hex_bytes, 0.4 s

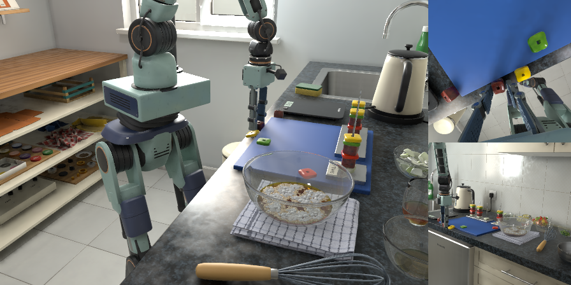R 135 416 1089, 0 100 0, -57 0 -82, 37. Base. Camera 442, 0 41 91, 100 0 0

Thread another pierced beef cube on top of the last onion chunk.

7F58028037FF7FC81BD2A800800800
